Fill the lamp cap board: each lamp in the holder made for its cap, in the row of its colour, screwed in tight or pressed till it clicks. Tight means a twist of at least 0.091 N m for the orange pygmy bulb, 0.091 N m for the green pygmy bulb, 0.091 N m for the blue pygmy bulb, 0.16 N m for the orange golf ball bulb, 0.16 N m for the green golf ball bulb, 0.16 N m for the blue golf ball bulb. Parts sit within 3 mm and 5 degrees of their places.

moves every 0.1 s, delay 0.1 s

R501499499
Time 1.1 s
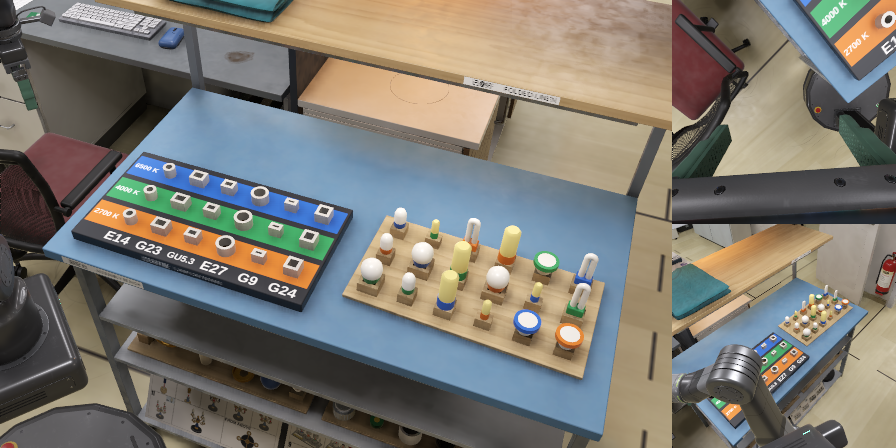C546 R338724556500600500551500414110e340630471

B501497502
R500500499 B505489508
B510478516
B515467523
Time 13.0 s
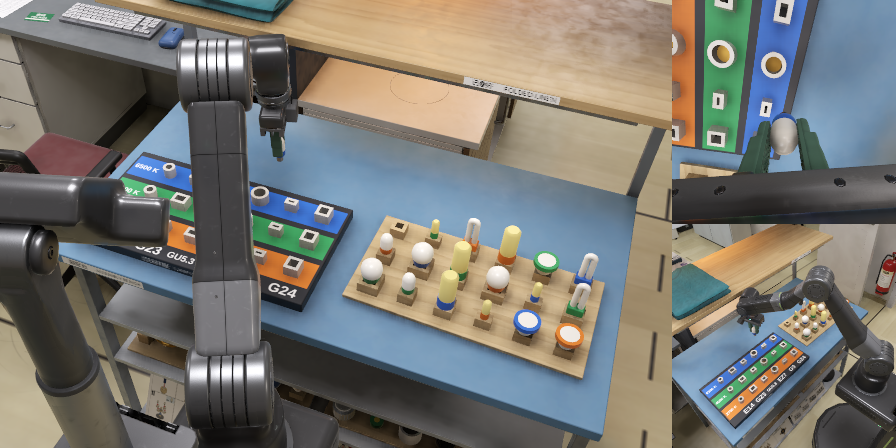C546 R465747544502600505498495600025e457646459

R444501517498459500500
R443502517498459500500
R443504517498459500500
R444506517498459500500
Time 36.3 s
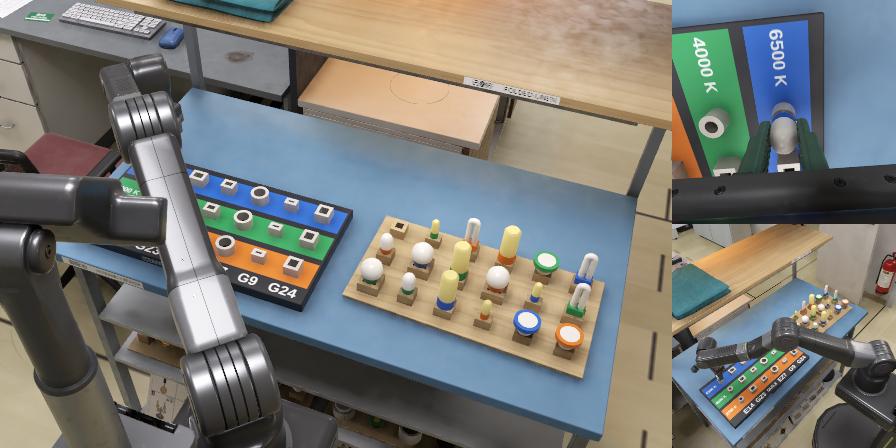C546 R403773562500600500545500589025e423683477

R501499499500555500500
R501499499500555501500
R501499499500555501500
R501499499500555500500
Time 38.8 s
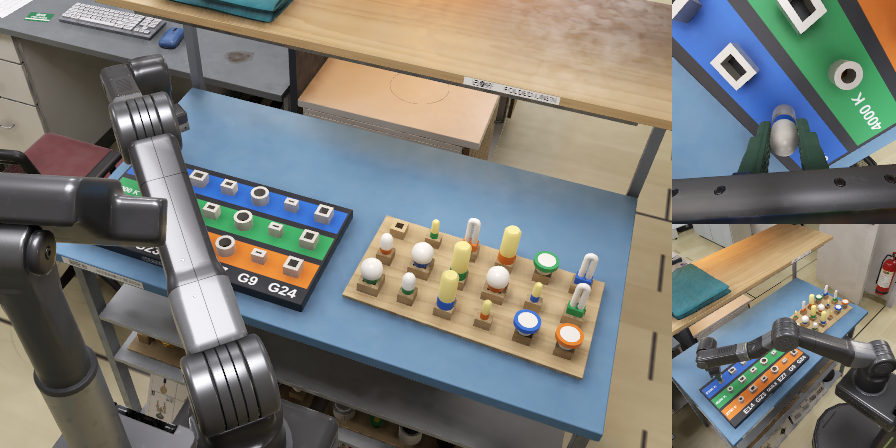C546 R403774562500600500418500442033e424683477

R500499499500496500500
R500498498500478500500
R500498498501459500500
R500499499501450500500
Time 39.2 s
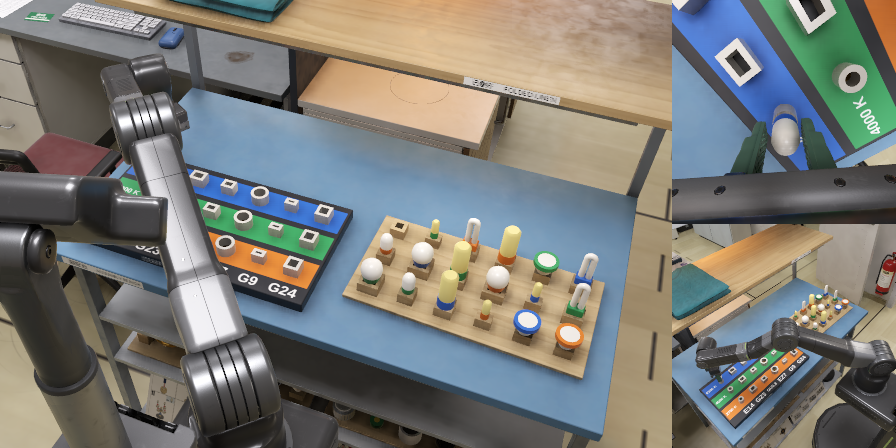C546 R403774562500600500427500432034e424684477

R500499499500449500500
R501499499500449500500
R501498498500452500500
R501498498500470500500
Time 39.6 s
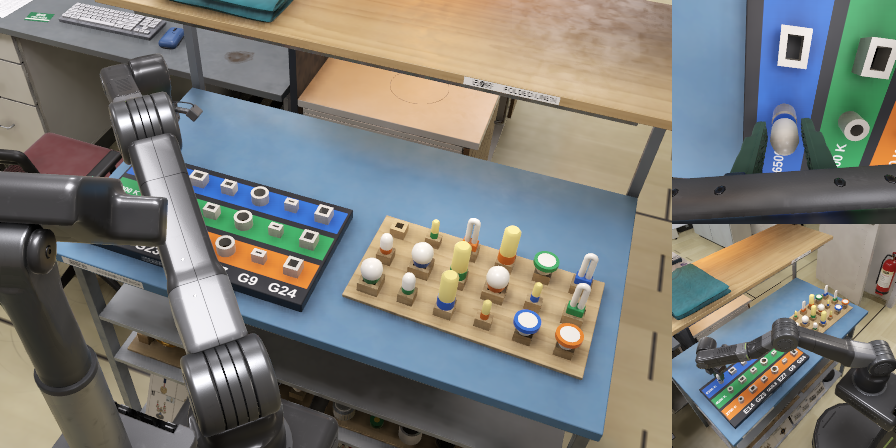C546 R403774562500600500495500400034e423683477

R500499499500489500500
hold
R501499499500501500483
hold
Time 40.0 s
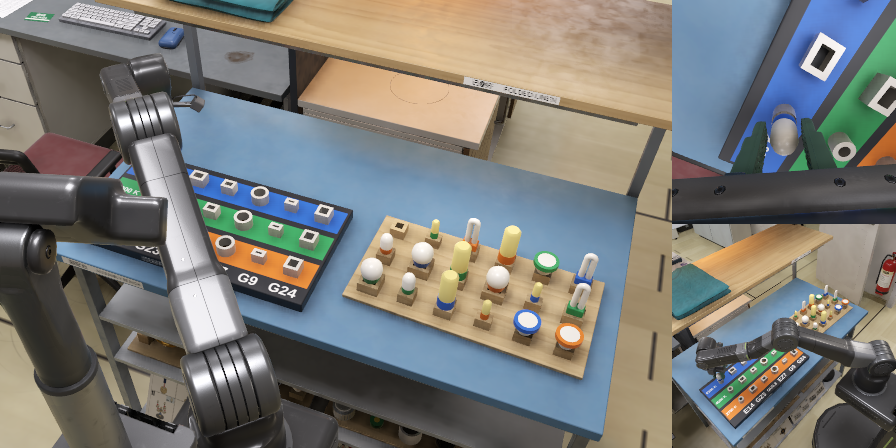C546 R403774562500600500522500402034e423684477

hold
R500499498
hold
hold
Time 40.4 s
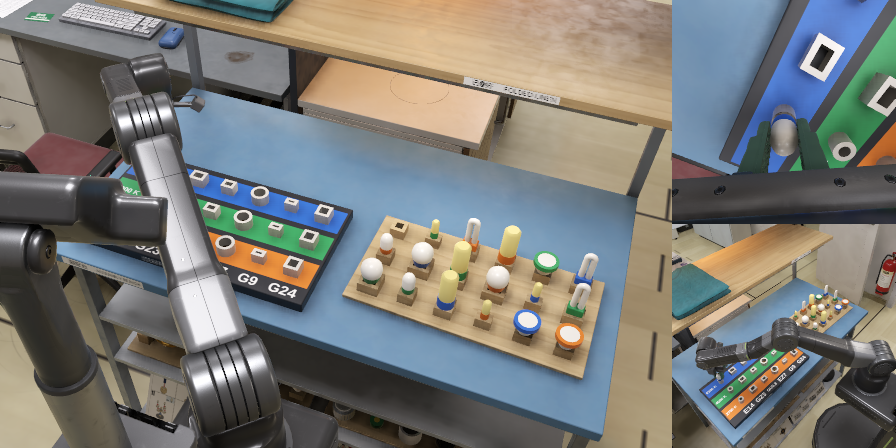C546 R403774562500600500521500402025e423683477

R500499498500503500500
R500499498500522500500
R500499499500543500500
R501499499500552500500
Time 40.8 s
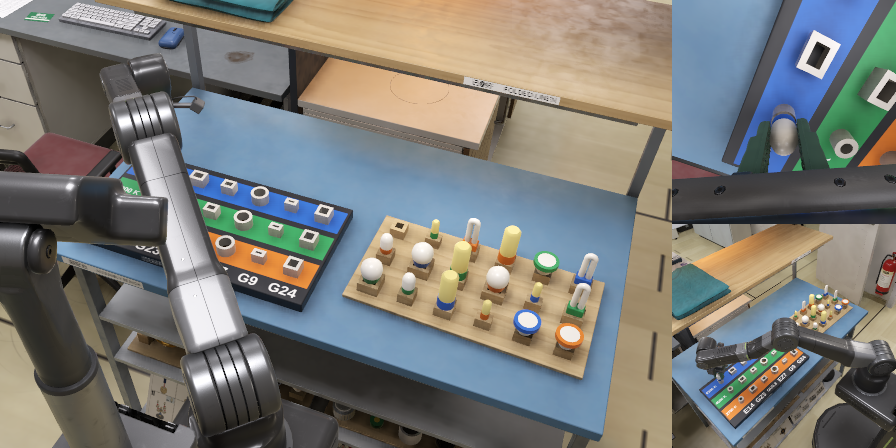C546 R403774562500600500508500400026e423683477

R501499499500553500500
R501499499500546500500
R501499499501537500500
R501499499500528500500
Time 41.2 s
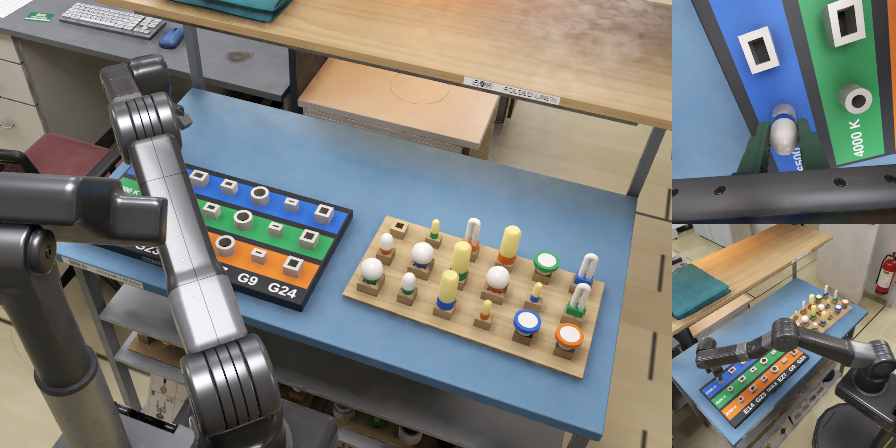C546 R403774562500600500435500424026e423683477

R501499499500520501500
R501499499500512500500
hold
R501499499500502500500
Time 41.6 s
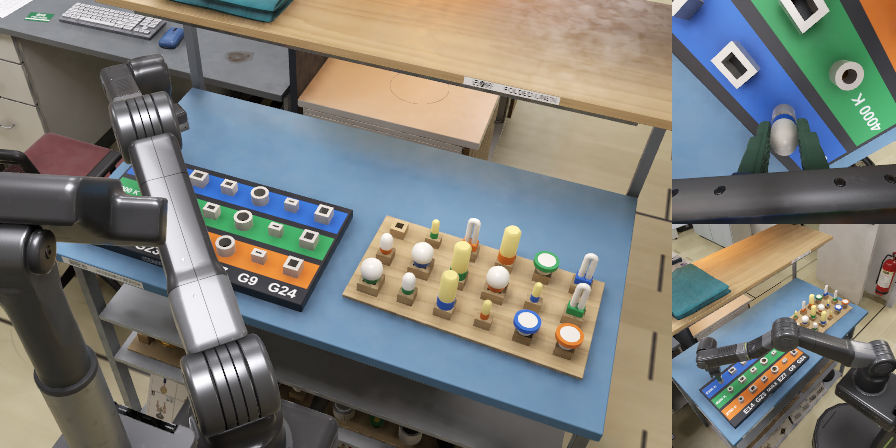C546 R403774562500600500419500441025e423683477

hold
R501499499501501500515
hold
R501499500500501500500
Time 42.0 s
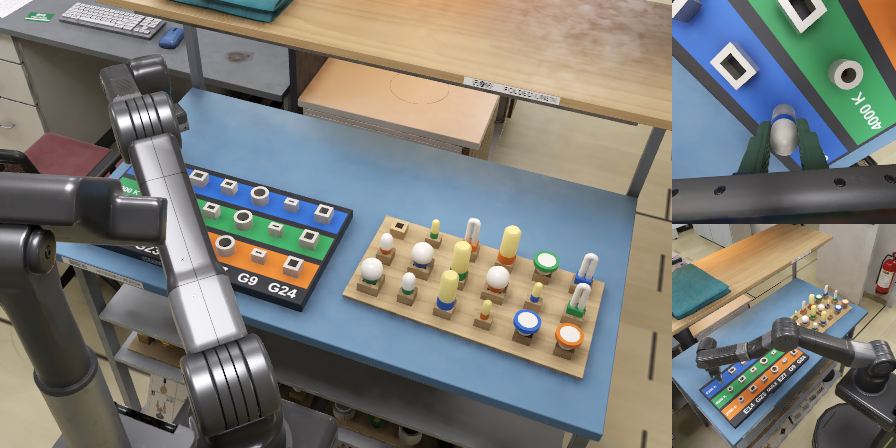C546 R403774562500600500418500442026e423683477

hold
R500497498
R500488498
R501478498
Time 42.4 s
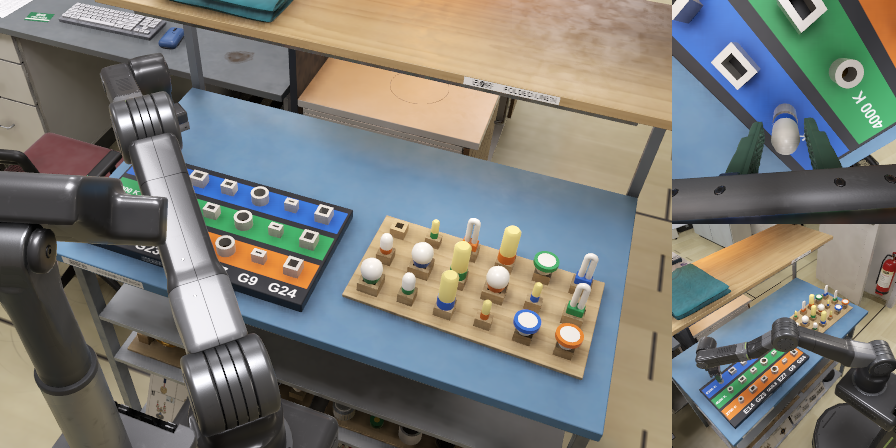C546 R403773562500600500418500443040e424683477

R504467496500495500500
R510460493500490500500
R524463483500485500500
R539472473500481500500
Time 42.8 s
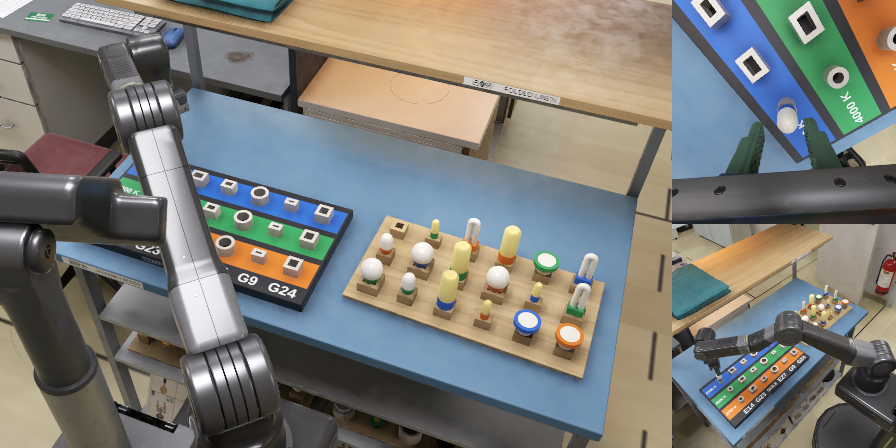C546 R406759560500600500424500435040e426676474

R548483467500479500500
R550492465500479500500
R550498465500478500500
R551499465500478500500
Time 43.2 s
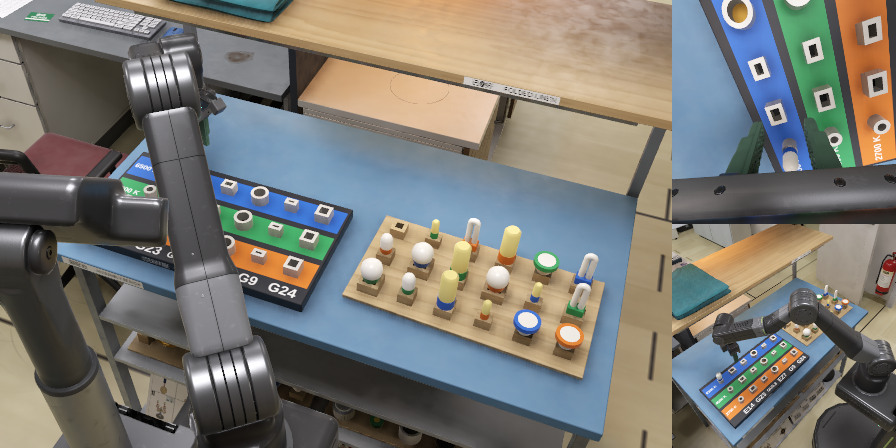C546 R427753547499600500448500414040e437656464

R551499465500479499500
R551499465500479499500
R550499465499479500500
R551499465499479500500
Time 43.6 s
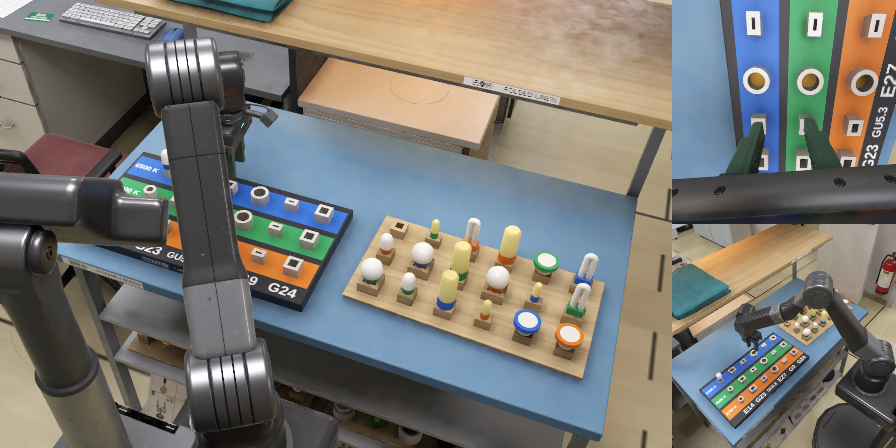C546 R449753532500600501479501402040e448645455

R551499465500478499500
R551499465500478499500
R550499465500479500500
R550499465500479500500
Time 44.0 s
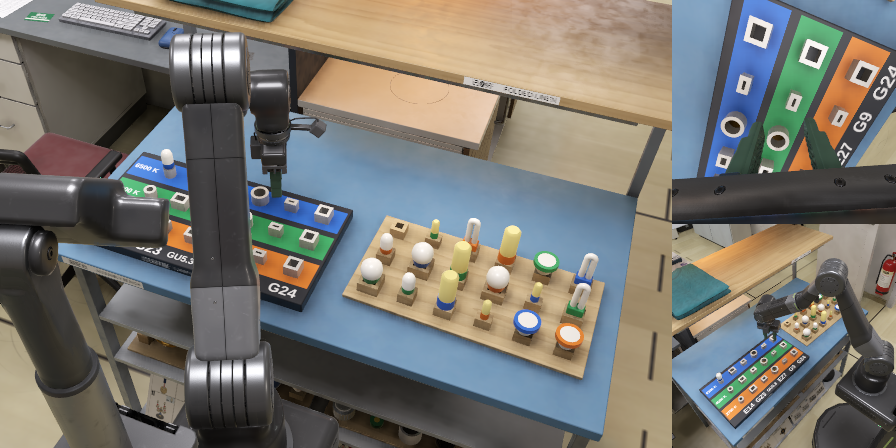C546 R475753516499600501516501401040e462636445

R551499465500478499500
R551499465499478499500
R550500465499479499500
R550501465500479500500
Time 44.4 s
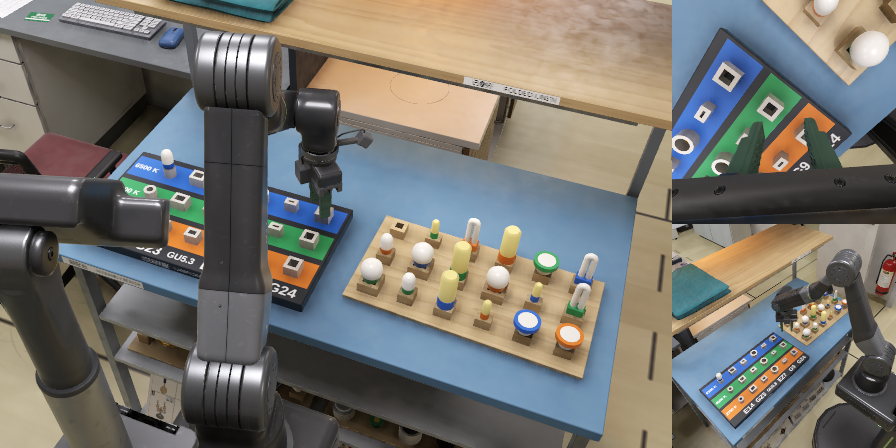C546 R494753504500600500543500410040e469632440

R550502465500478500500
R551503465500478499500
R550504466500478499500
R549504467500479499500
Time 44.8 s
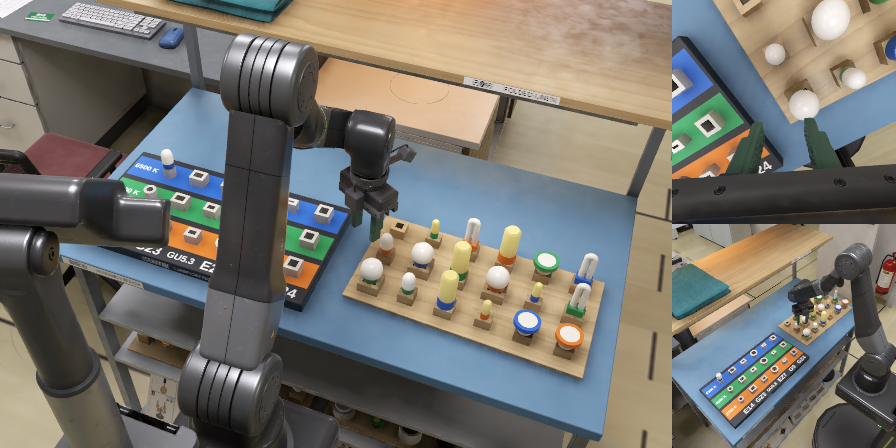C546 R517754489499600501570501429040e479631434

R542504471499479499500
R533504477499479499500
R522503485500483499500
R512502491500488499500
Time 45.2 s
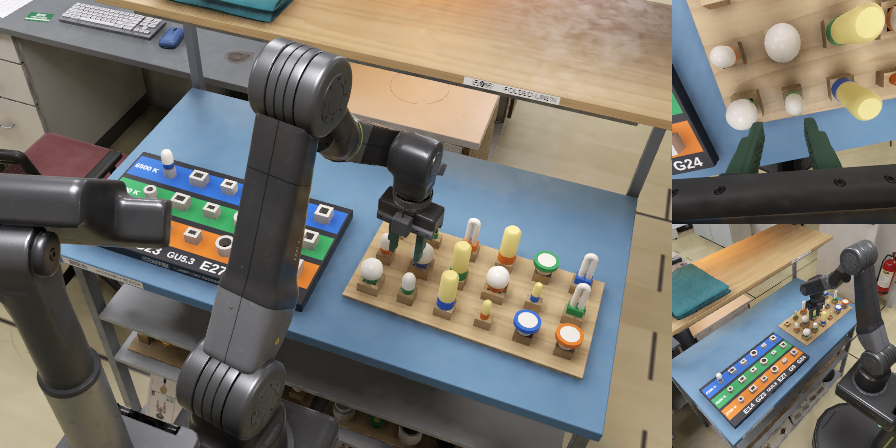C546 R535757478499600500590501456040e490631431

R505500495500493499500
hold
hold
hold
hold
